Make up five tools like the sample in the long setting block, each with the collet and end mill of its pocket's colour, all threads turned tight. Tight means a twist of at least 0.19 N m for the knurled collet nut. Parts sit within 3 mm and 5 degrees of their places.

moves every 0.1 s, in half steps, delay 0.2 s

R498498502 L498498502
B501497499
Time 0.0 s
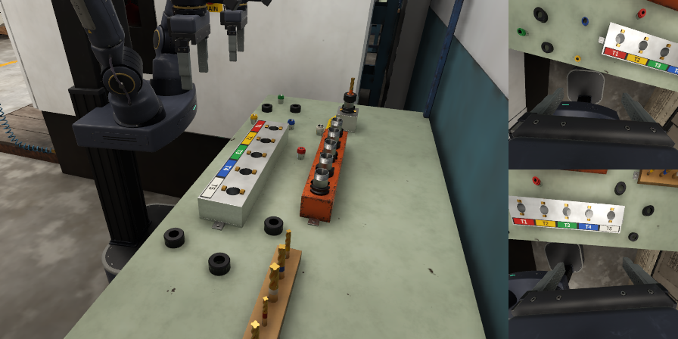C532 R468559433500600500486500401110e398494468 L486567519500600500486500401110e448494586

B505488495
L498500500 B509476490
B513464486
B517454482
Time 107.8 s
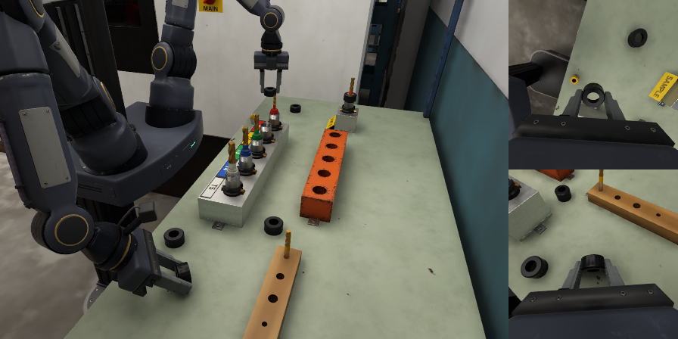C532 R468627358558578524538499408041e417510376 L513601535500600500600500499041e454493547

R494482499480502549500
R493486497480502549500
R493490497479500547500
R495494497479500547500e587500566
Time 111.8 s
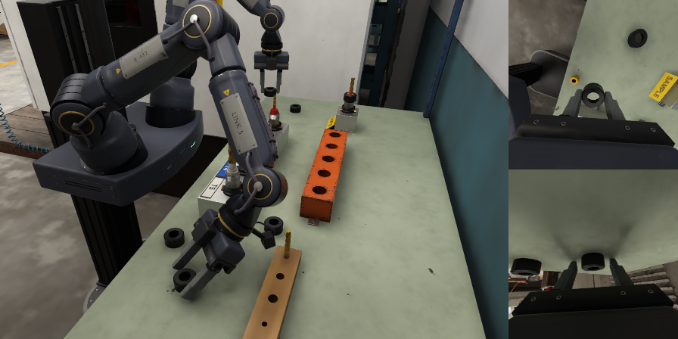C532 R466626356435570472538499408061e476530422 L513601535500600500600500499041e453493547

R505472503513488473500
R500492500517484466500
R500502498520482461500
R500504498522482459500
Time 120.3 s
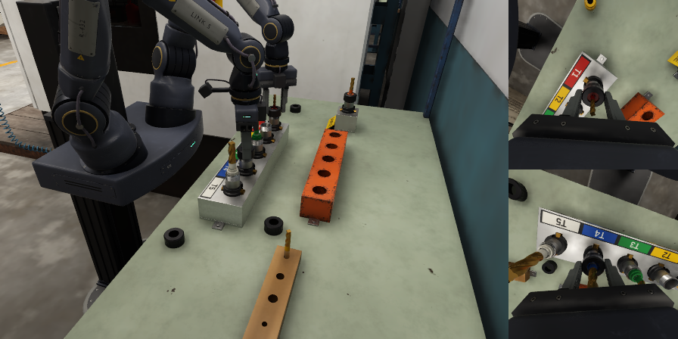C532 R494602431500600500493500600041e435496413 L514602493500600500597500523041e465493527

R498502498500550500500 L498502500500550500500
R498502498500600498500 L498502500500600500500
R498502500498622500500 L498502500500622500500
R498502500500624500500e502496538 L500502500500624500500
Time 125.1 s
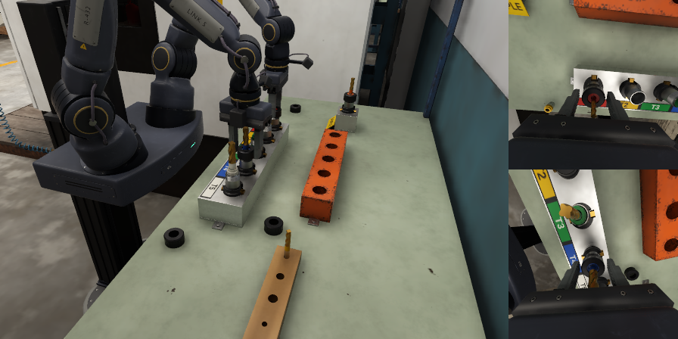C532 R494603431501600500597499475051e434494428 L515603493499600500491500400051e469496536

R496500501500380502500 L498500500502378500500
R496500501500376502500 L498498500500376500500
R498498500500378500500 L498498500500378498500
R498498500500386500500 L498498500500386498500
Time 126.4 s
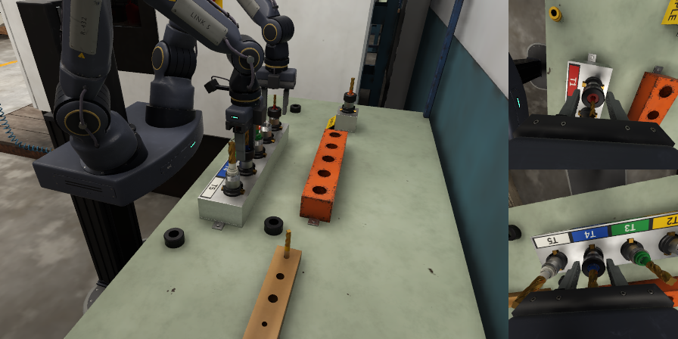C532 R494603431500600499538501593041e435495416 L515603494500600500597500478041e466494529

R498498500500550498490 L498500500500550500490
R498500500500594498490 L498500500500596500490
R498500500500618500500 L498500500500618500500
R498500500500622500500e500496539 L498500500500622500500
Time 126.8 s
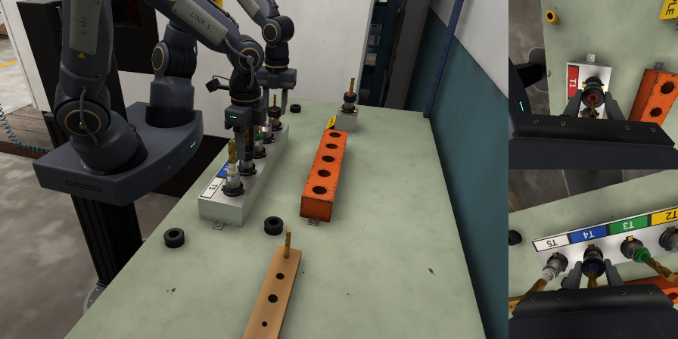C532 R494603431501600499559500581041e434495418 L515603494500600500589500455041e467494531

R498500500500622498500 L496500501500622500500
R498500500500622498500 L496500501500622500500
R498500500500624498500 L496500501500624500500
R498500500500622498500e502498547 L496500501500620502500
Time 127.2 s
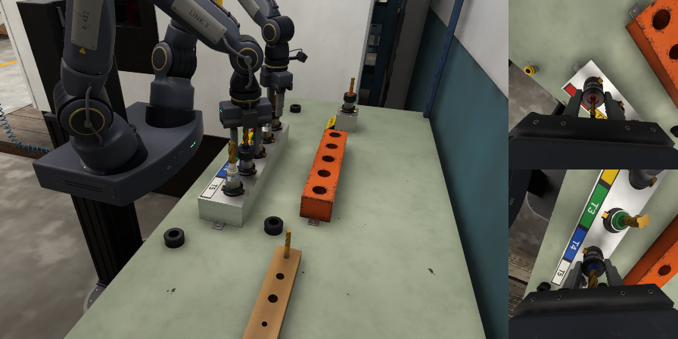C532 R494603431500600499600500505041e434494426 L515603494500600500521500402041e469496535

R498500500500624498500 L496500501500624502500
R498500500500622498500 L496500501500622500500
R498500498500622498500e501506555 L496500501500624500500
R498500498500624498500 L496500503500624500500
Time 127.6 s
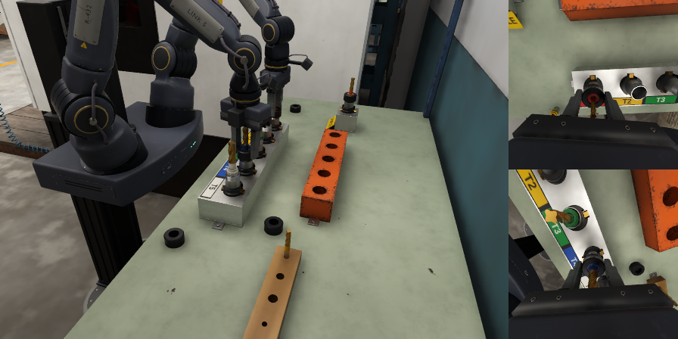C532 R494603431500600500567500426041e434494435 L515603493500600500438500422041e471497538

R498500498498622498500 L498500502500624502500
R498500498498624498500e507514564 L498500502500624500500
R498500498498620498500 L498500502500620500500
R498500498498622500500 L498500502500622500500
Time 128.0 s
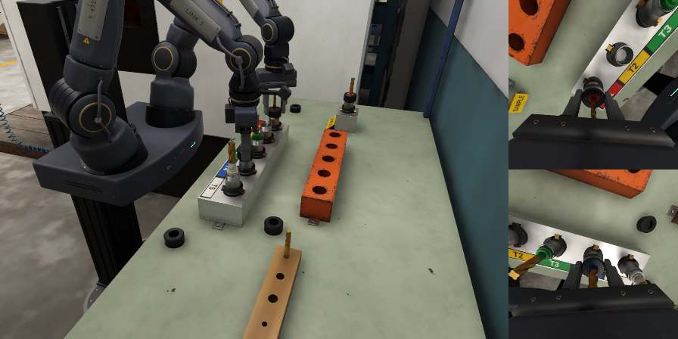C532 R494603431500600500484500401041e435496447 L515603493500600500400500501041e472498541

R498500498500624500500e508528570 L498500502502624500500
R498500498498624498500 L498500502502624500500
R498500498498622498500 L498500502500622500500
R498500498498622500500 L498500502500624500500
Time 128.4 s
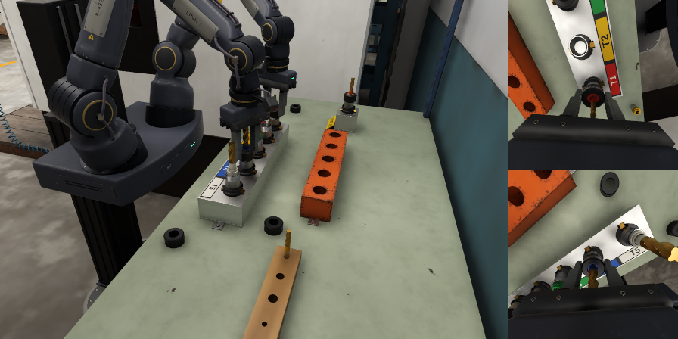C532 R494603431500600500413501451041e436501461 L514603493500600500438500578041e474500544

R498500498500624500500e516544566 L498500502500624500500
R498500498498614498510 L498500500500614500510
R498500498498570500500 L498500500502572500500
R498500498500528500500 L498500500502528500500
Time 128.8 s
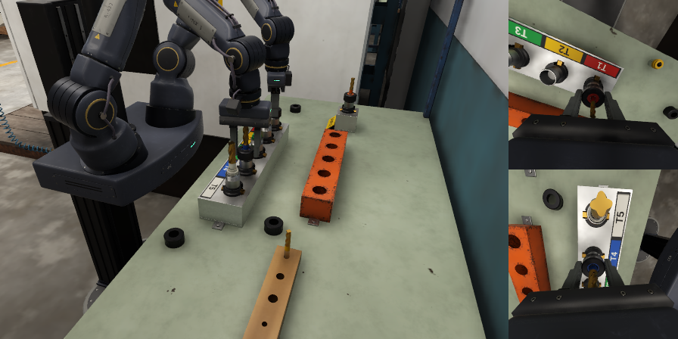C532 R494603431501600500407500537041e439509474 L514603494500600499521501598041e476502548

hold
L498500500500500500500
hold
R498498498498490500500 L498498498500492500500
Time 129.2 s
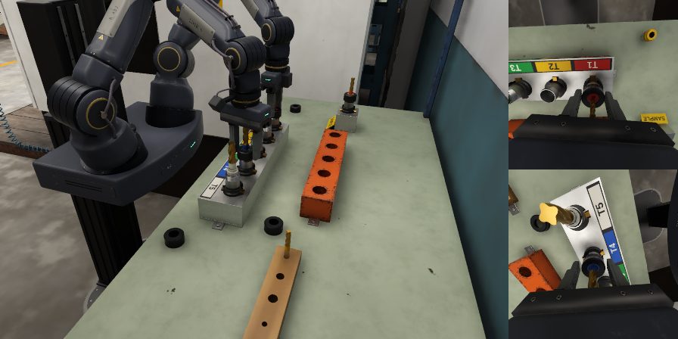C532 R494604431500600500417500556051e439510475 L514603494500600500542500591051e477502548

R498498498498450500500 L498498498500450500500
R498500500500406500500 L498498500500404500500
R498500498500384500500e490462445 L498498498502382500500
R498498498500378500500 L498498498502380500500
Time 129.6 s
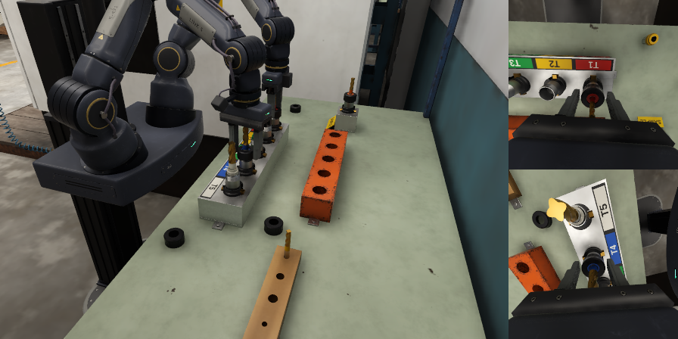C532 R494603431500600499406501534051e438507470 L515603494500600500519500598051e476501547

R498498500500376502500 L500498498500376500500
R498498498498380502500 L498498498500378500500
R498498498498378500500e494476440 L498498498500376500500
R498498500500378500500 L498498498502378500500
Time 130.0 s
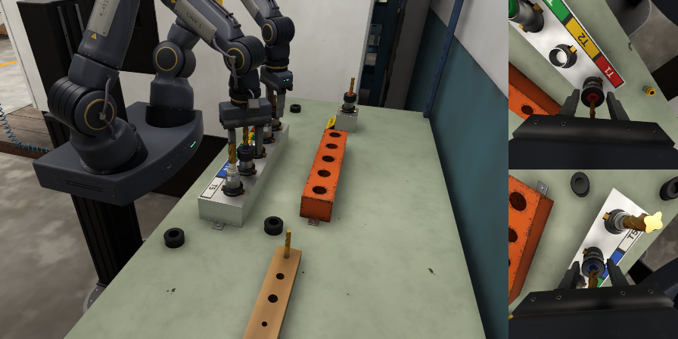C532 R494604431500600499414500449051e436499457 L515603494499600500436500577051e474500543

R498500500500378502500 L498498500502378500500
R498500498500378502500e498488443 L498500500500378500500
R498498498500380500500 L498500500500380500500
R496498501500378500500 L498498500500378500500
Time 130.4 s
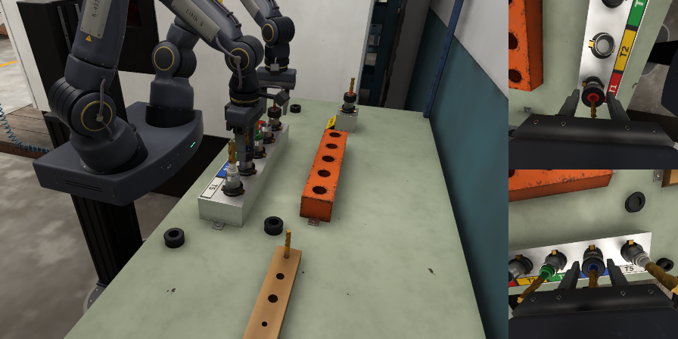C532 R494604431500600499486499401051e435495444 L515603494500600500400500498051e472498540

R498498500500378500500 L498498498502376500500
R498500500498378500500e503498454 L498498498502378500500
R498498500498376500500 L498500498500376500500
R498498500500376502500 L498498500500376498500
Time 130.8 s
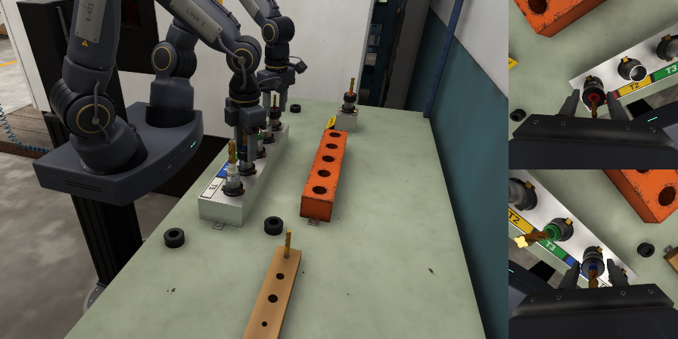C532 R494604431501600499568499427051e434494433 L514603494499600500438500421051e470496537

R498500498500380502500e504502460 L496498501500378500500
R498500498500380500500 L498498500500380500500
R498498500500380500500 L498500500500380500500
R498498500500380500500 L498500500500380500500
